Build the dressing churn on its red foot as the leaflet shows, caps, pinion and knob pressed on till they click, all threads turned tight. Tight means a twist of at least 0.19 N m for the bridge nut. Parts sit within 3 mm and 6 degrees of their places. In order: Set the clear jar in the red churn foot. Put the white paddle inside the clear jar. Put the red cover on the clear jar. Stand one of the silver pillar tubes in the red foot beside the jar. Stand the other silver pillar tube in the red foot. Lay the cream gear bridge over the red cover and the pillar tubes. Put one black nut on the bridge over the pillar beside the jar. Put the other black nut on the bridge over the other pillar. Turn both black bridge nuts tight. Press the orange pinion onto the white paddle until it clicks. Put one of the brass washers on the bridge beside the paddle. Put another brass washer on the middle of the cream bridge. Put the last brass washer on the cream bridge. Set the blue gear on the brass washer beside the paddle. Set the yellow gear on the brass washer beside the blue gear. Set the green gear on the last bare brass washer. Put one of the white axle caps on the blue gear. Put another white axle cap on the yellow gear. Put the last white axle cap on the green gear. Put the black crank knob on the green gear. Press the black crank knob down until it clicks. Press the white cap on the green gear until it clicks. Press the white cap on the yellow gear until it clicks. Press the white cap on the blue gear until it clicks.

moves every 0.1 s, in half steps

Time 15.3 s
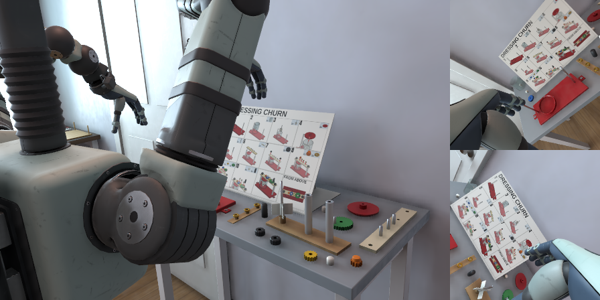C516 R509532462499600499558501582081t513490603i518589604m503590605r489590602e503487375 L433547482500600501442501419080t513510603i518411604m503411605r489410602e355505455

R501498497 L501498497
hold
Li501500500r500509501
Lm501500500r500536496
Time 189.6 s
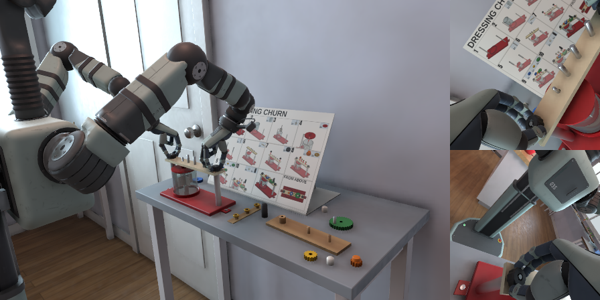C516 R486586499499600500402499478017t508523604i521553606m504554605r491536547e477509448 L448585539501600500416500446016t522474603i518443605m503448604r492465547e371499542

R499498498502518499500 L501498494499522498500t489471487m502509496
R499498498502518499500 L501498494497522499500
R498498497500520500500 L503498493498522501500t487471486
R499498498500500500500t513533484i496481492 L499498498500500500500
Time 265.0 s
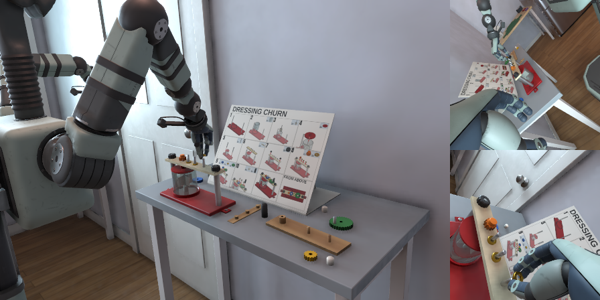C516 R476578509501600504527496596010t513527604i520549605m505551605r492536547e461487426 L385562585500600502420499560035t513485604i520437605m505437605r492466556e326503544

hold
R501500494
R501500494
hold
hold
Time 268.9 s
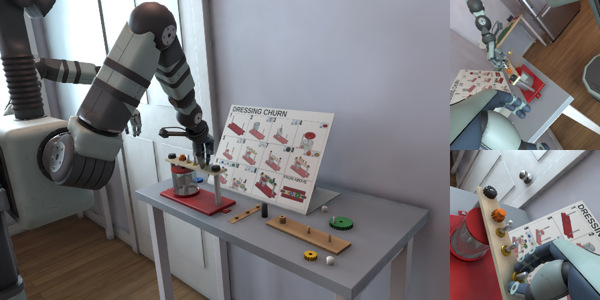C516 R477585508501600504527496596014t512525604i520551605m505553605r492536547e465490430 L409574578500600501430499572049t513491604i520430605m505430605r492466556e338506551

R499476496t500495500i500507500m500506500r500500501 L603552463502518499500
R502460492502498499500t500493500i500507500m500506500r500499504 L604552462499520498500
R511452476500492500500t500495500i500506500r500499504 L604552462499520498500
R525450455498484501500t501498500r500499504 L603552463502518499500
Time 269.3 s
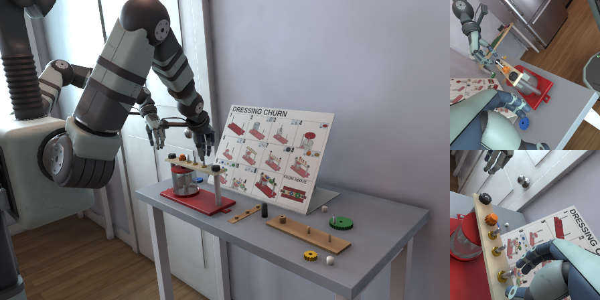C516 R478577505501600504523496597026t512519604i520558605m505559605r492535551e463488424 L432586571500600500441500581049t513491604i520430605m505430605r492466556e358512556

R542458429498474501500r500499504 L604552462502518499500
R553472410498464501500r500499504 L607552462501520497500
R557480402498462501500r500499503 L605552464499520498500
R558480404497462499500e528546405 L599554465500518500500
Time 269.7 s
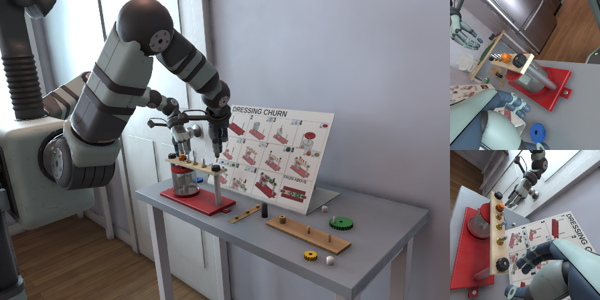C516 R491571487500600503498497600027t513519604i520559605m505559605r492534555e466492403 L455598563500600500454500589049t513491604i520430605m505430605r492466556e382524555

R551480414496464498500e550580402 L573552473502514499500
R543482424497468499500e554592416 L550548481501508497500
R543482424497470499500e541578442 L531542489499506498500
R549480415496468498500e526554466 L514538496
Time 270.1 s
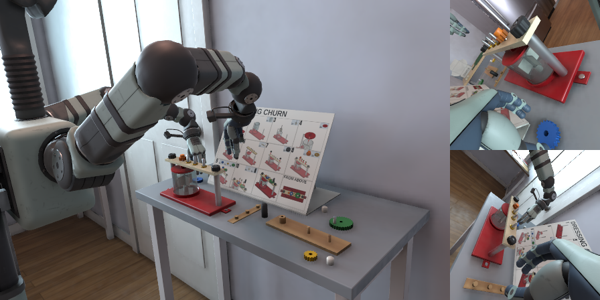C516 R500568471499600503476497597027t513519604i520559605m505559605r492534555e476509384 L466607559501600500460501591049t513491604i520430605m505430605r492466556e396537551

R553478407496464498500e512524489 L502530499
R555478406496462498500e503494512 L497516499
R551478414496464498500e497470531 L497502499502500499500
R538482431496472498500e495462539 L496498501
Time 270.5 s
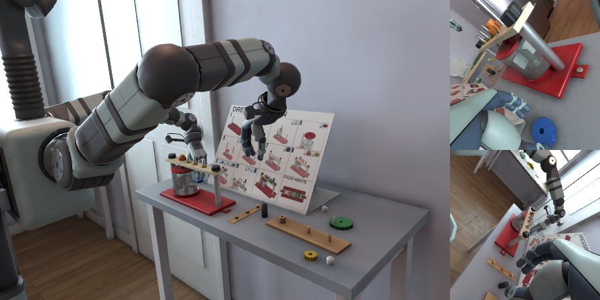C516 R513563450500600502449498586027t513519604i520559605m505559605r492534555e476510384 L467611559501600500460500592049t513491604i520430605m505430605r492466556e398540550

R525486455496482498500
R510492479496492498500
hold
hold
hold
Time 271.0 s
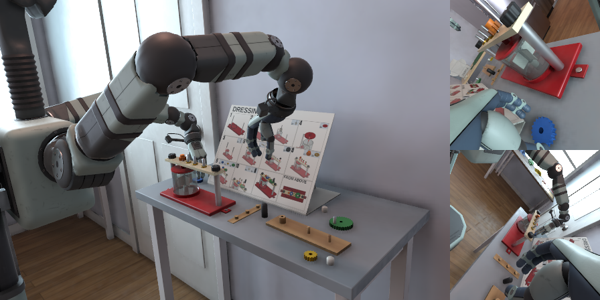C516 R516562446500600501444500583027t513519604i520559605m505559605r492534555e475506388 L466612560501600500460500592049t513491604i520430605m505430605r492466556e397540550

R497498499
R494498502
L496498501
R494498502
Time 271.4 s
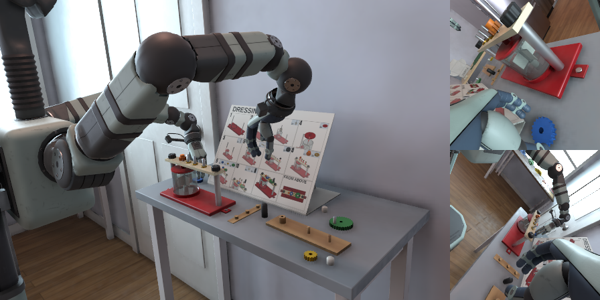C516 R516562446500600500444500583027t513519604i520559605m505559605r492534555e475506388 L466611560501600500460500592049t513491604i520430605m505430605r492466556e397540550

hold
hold
hold
L494504499
L496510501
